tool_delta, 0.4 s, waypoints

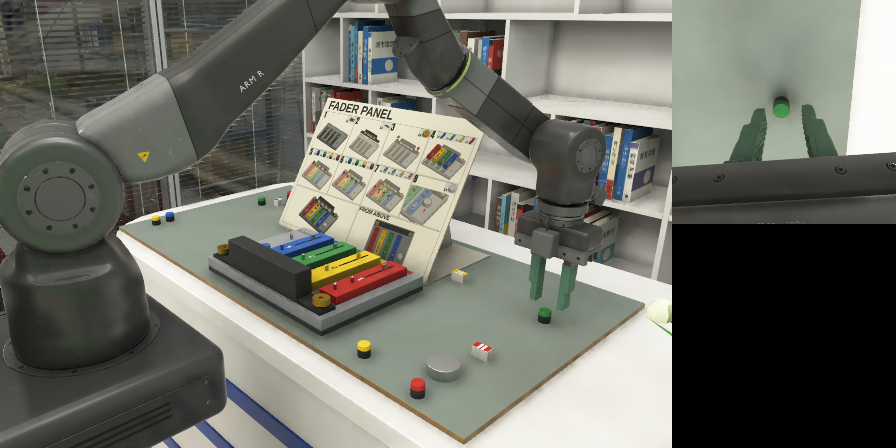R 319 412 809, -1 100 0, 66 0 -75, 34. Base. Camera 465, 0 34 94, 100 1 0

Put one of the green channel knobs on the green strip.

R497496526499501499500
